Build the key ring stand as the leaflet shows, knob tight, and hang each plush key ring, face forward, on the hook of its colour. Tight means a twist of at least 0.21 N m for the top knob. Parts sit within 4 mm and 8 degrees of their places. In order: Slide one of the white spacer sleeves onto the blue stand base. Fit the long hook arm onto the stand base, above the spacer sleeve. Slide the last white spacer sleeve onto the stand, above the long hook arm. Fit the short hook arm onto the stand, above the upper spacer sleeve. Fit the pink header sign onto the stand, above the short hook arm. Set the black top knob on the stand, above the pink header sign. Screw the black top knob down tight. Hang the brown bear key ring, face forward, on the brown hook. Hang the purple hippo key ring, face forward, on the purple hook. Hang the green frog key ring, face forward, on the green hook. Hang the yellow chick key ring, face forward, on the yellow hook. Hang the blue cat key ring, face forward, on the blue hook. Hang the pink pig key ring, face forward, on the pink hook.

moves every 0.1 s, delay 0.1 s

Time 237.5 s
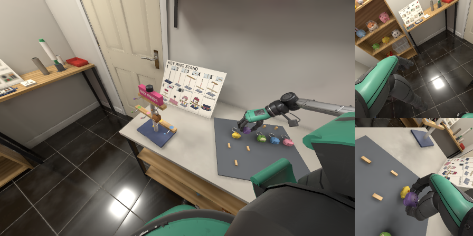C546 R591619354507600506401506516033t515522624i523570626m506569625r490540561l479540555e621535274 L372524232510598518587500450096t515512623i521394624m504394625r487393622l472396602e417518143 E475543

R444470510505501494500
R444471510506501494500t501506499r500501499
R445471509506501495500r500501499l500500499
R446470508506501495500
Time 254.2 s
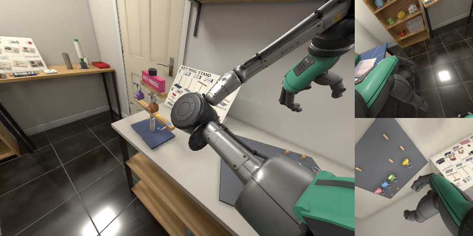C534 R602527324579562502443572538058t515510624i524583625m507584625r490540566l479540559e519532314 L383524200509598518591500458096t515512623i521394624m504394625r487393622l472396602e441523122 E469523

R542541501497499527500e530436501
R537547502498499527500e539438497 Le500500500
R533552503498499527500e548443493
R530555503499499526500e561451490
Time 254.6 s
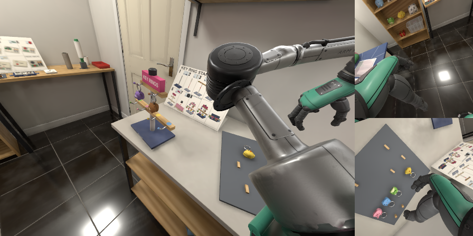C534 R617547325548588499418545534058t515510624i524583625m507584625r490540566l479540559e536506314 L383524200509598518591500458096t515512623i521394624m504394625r487393622l472396602e441523122 E469523

R526557504500499525500e570462487
R523557504501499524500e574484490
R519552504501499521500e567505495
R516545504501500518500e556518498
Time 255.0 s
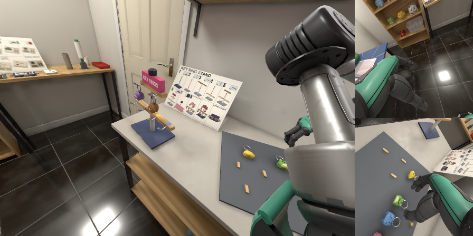C534 R625571327514599499407514533058t515510624i524583625m507584625r490540566l479540559e565498310 L383524200509598518591500458096t515512623i521394624m504394625r487393622l472396602e441523122 E469523

R511533503501500513500e541517497
R507522501501500508500e529509494
R503510500501500504500
hold
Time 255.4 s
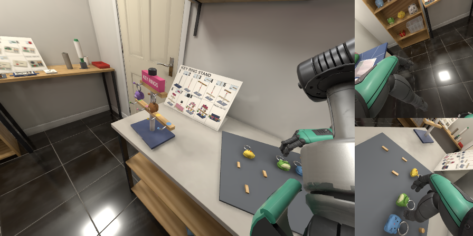C534 R628581327500600500406500533058t515510624i524583625m507584625r490540566l479540559e579503309 L383524200508598518591500458096t515512623i521394624m504394625r487393622l472396602e441523122 E469523

R500500500
hold
R499502500
R496509500500501500500
R494518501500502500500
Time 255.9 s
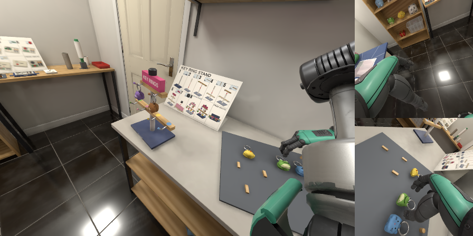C534 R628582327500600500406500533058t515510624i524583625m507584625r490540566l479540559e579503309 L383524200508598518591500458096t515512623i521394624m504394625r487393622l472396602e441523122 E469523

R494524502
R496525502
R498522501
R500517499
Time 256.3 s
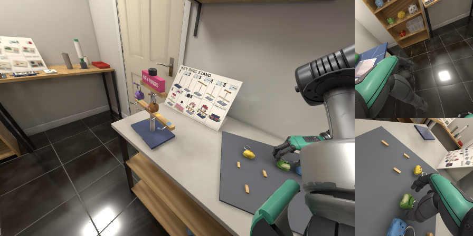C534 R626592328500600500406500535058t515510624i524583625m507584625r490540566l479540559e580507310 L383524200508598518591500458096t515512623i521394624m504394625r487393622l472396602e441523122 E469523

R500509499
hold
hold
hold
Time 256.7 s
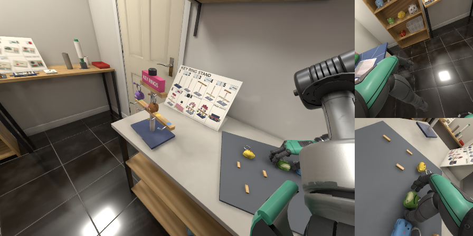C534 R626596328500600500406500535058t515510624i524583625m507584625r490540566l479540559e581508310 L383524200508598518591500458096t515512623i521394624m504394625r487393622l472396602e441523122 E469523

hold
Rt500503500i500497500m500497500
Rt500508500i500491500m500491500
Rt500512500i500487500m500488500
Rt500511500i500488500m500488500
Rt500510500i500489500m500489500
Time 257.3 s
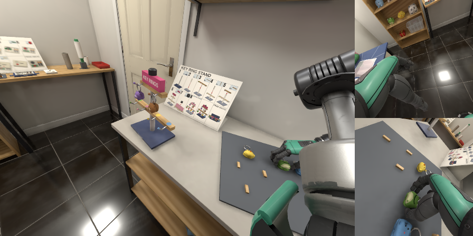C534 R626596328500600500406500535040t515519625i524573625m507574625r490540566l479540559e580508310 L383524200508598518591500458096t515512623i521394624m504394625r487393622l472396602e441523122 E469523

Rt500498500i500501500m500494500
Rt500502499i499499499m500499499
Rt501508498i499498499m499499498r500500498l500500498
R500498500m499500499r500500497
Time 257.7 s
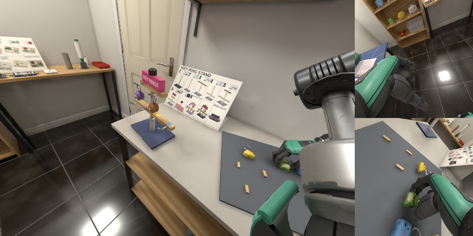C534 R626596328500600500406500535037t515518625i524571625m507569626r490540566l479540559e580508310 L383524200508598518591500458096t515512623i521394624m504394625r487393622l472396602e441523122 E469523

R500488500t500506499m500498499l500500497
R500475500501502499500i500496500r500500497
R498464498501505496500r500500497l500500498e482479497
R496456495501509494500l500501498e473474496
